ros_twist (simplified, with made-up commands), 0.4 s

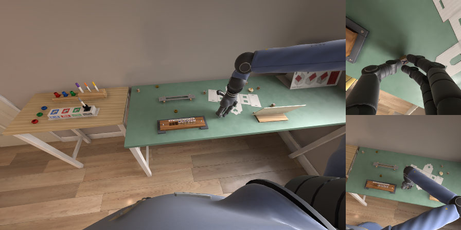R 608 -409 834, 3 -3 -100, 49 -87 4, 2, tips 0 -14 176, 15 16 179, -15 5 176. Base. Camera 131 -18 1484, 62 -8 -78, -14 -99 0

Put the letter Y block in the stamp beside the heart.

twist: {linear: {x: -0.007, y: 0.088, z: 0.105}, angular: {x: 0.00, y: -0.09, z: -0.73}}
gripper: {position: 0.000}
thumb: {thumb_x: 0.000, thumb_y: 0.000, thumb_z: 0.000}
index: {index_x: 0.000, index_y: 0.000, index_z: 0.000}
middle: {middle_x: 0.000, middle_y: 0.000, middle_z: 0.000}
cmd_vel: {linear: {x: 0.000, y: 0.000}, angular: {z: 0.000}}
